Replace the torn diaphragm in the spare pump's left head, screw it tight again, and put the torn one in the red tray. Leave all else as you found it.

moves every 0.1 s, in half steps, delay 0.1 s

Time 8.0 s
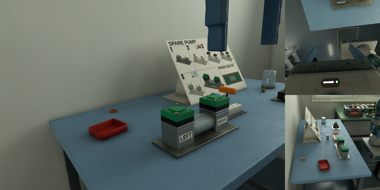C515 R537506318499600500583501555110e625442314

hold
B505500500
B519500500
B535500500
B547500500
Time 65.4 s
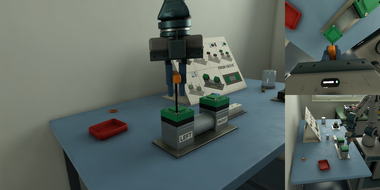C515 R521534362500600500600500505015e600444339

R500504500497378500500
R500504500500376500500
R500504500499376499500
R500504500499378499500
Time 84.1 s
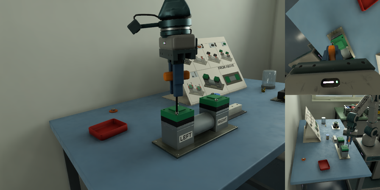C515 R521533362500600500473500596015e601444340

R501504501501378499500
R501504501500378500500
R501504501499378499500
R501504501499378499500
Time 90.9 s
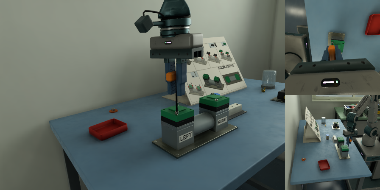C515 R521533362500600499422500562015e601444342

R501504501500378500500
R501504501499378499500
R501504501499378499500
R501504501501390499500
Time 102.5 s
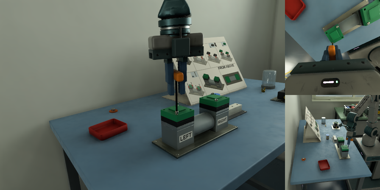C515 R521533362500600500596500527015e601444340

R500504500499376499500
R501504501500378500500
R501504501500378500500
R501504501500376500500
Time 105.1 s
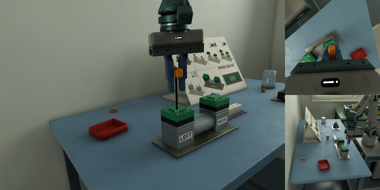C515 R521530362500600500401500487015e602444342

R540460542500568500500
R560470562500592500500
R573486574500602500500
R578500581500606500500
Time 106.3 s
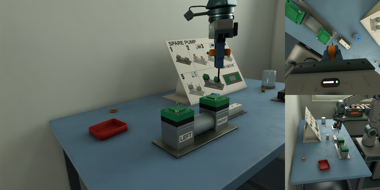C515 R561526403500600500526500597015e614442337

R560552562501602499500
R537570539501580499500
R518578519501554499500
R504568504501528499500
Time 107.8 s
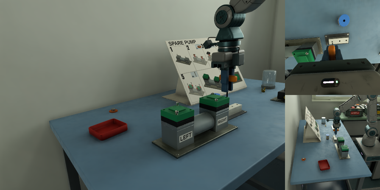C515 R572548414501600500583499556015e610444349

R499522499
R499518499
R499514499
R500512500
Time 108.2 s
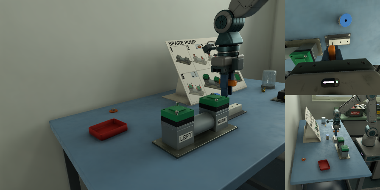C515 R571551414501600500582499557015e609444351

R500512500
R500512500500500503500
hold
hold
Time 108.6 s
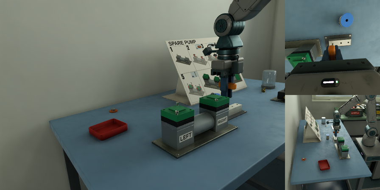C515 R571554414500600500582500557015e609445352

R500500500
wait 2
R500504500
R500510500
R500516500
R500518500
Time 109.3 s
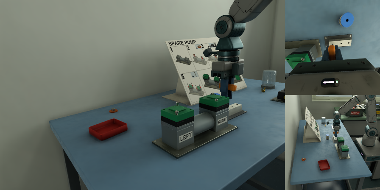C515 R571555414500600500582500557015e609445353

R500516500
R500510500
R500504500
hold
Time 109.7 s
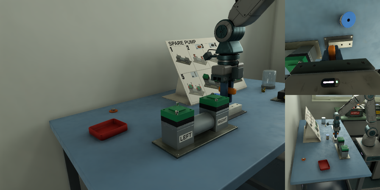C515 R571558414500600500582500557015e608445354

hold
R500502500500500500529
hold
hold
hold
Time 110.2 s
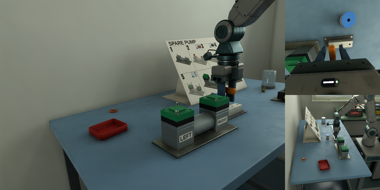C515 R571558414500600500582500557044e608445354

hold
hold
hold
R500484500
R500466500
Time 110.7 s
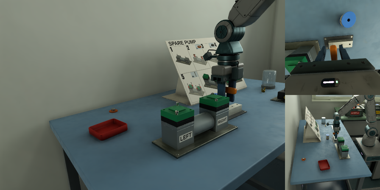C515 R571558414500600500582500557044e608445354

R500438500
R496420496500500500536
R473422476
R446440452
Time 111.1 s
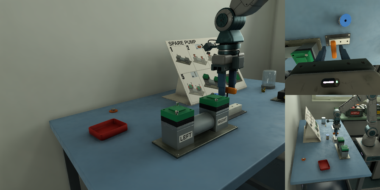C515 R571547414500600500583500557052e610444349

R424466432
R417484425
R414494422
R412498424
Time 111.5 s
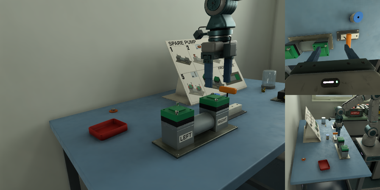C515 R558539402500600500582500557080e611443342

R412500424
R412500424500500500500
R414498422
R415498424
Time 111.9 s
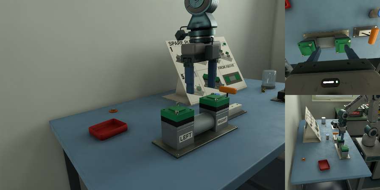C515 R541539387500600500582500557080e607443342

R423500433
R435502444
R458506463
R478508480
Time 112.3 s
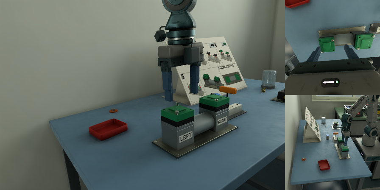C515 R525538373500600500582500557080e600444345

R493506493
hold
hold
hold
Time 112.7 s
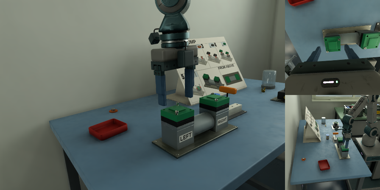C515 R522540370500600500582500557080e598445345

hold
R501512501
R501526501
R503542500
R501550499
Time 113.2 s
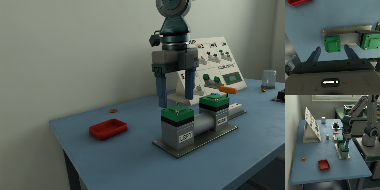C515 R522542370500600500582500557080e598445346

R501544499
R500536500
R500522500
R500514500
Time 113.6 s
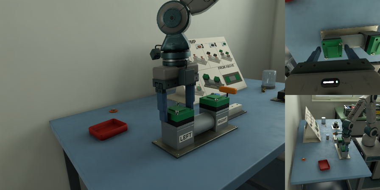C515 R522551370500600500582500557080e595446348

hold
hold
R501500501
R501500501500500500460
R500500500500500500460
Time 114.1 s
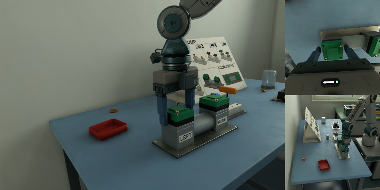C515 R522553370500600500582500557080e594447349

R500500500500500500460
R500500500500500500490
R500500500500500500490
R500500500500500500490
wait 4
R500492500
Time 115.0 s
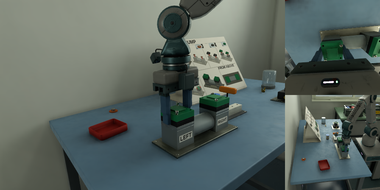C515 R522553370500600500582500557059e594447349

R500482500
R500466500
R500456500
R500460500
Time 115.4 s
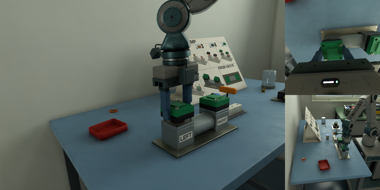C515 R522548370500600500582500557060e595446348

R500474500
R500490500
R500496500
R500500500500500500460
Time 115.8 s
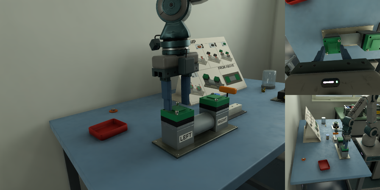C515 R522544370500600500582500557049e597445346

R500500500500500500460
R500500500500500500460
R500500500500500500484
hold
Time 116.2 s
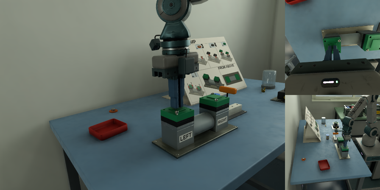C515 R522544370500600500582500557000e597445346

hold
R500500500500500500540
R500498500500500500540
R500500500500500500540
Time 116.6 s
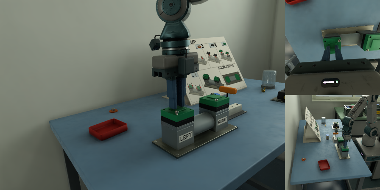C515 R522544370500600500582500557031e597445346

R500500500500500500540
hold
hold
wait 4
R501512501
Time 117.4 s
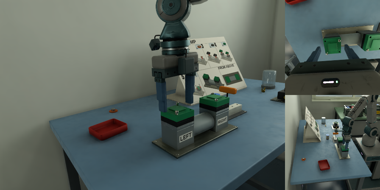C515 R522544370500600500582500557080e597445346

R501526501
R501536501
R500536500
R500530500
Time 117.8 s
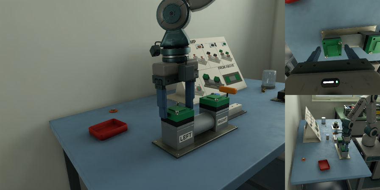C515 R522549370500600500582500557080e596446348

R500520500
hold
hold
hold
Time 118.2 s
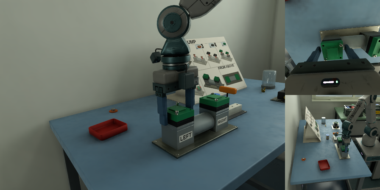C515 R522552370500600500582500557080e594447349

R500500500500500500460
R500500500500500500460
R500500500500500500460
R500500500500500500490
R500500500500500500490
R500500500500500500490
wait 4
R500496500
R500492500
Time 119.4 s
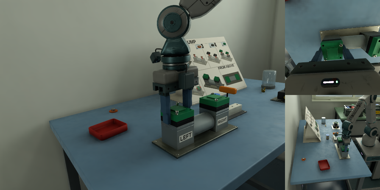C515 R522552370500600500583500557059e594447349

R500488500
R500488500
R500490500
hold
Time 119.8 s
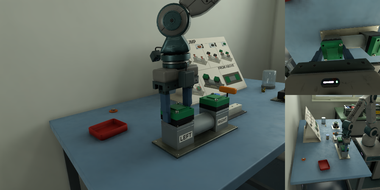C515 R522551370500600500582500557059e594447349

hold
R500494500
R501502501
R501510501
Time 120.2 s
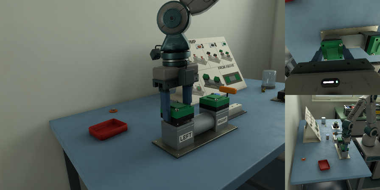C515 R522550370500600500582500557059e595446348

R501512501
R500510500
R500506500
hold
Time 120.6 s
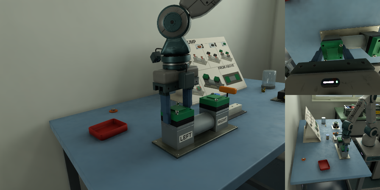C515 R523552370500600500583500557059e594447349

hold
R500502500500500500520
hold
hold
hold
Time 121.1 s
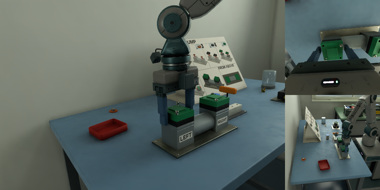C515 R522553370500600500583500556079e594447349

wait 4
R500488500
R500474500
R500452500
R504438504500500500465
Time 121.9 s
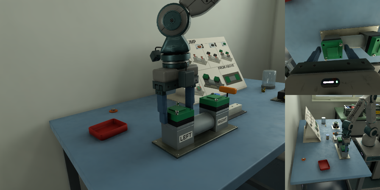C515 R522550370500600500582500557079e595446348

R528434525
R556446548
R577468567500502500500
R582488574
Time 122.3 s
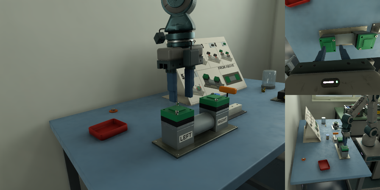C515 R528539375500600500582500557044e602444344

R586500578
R588502579
R588502576499502499500
R586502578
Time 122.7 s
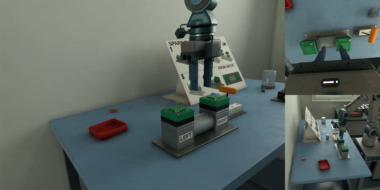C515 R545537390500600500583500556044e609443341

R586502578
R585502576
R576504568
R564506558501502499500
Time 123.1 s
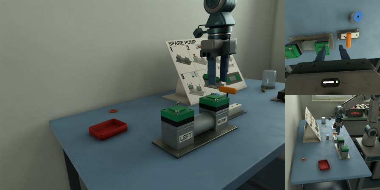C515 R562538405500600499583500555044e611443343

R542508537
R521508519
R507506507
hold
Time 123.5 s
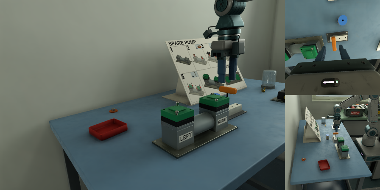C515 R571539414500600500584500555044e612443345

hold
hold
hold
R501516501499500501500
R504534504497498503500
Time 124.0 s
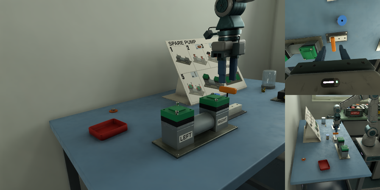C515 R571539414501600500584499555044e612443345

R504558504495496503500
R503568503495496503500
R500566500497498503500
R500554500
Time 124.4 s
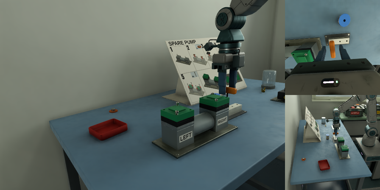C515 R572551415499600497583503556044e610444351

R500536497
R499522499
R500510500
hold
